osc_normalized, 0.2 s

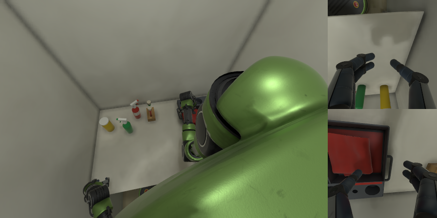R 373 -508 929, 8 10 -99, 33 94 13, 92, tips 0 -55 145, 12 54 147, -12 54 147. L 348 253 892, 30 -10 -95, 58 81 10, 34, tips 0 26 146, 12 -25 146, -12 -25 147. Base. Head -38 57. Camera 86 -45 1781, 42 -33 -84, -62 -78 0

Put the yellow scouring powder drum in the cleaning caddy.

[0.135, 0.295, 0.064, -0.016, -0.055, 0.215, -0.48, 0.000, 0.000, 0.000, 0.000, 0.000, 0.000, 0.000, 0.000, 0.000, 0.000, 0.003, -0.001, 0.000, 0.000, 0.000, 0.46, 0.000, 0.000, 0.000, 0.000, 0.000, 0.000, 0.000, 0.000, 0.000, 0.000, 0.000, 0.000, 0.000, 0.000]
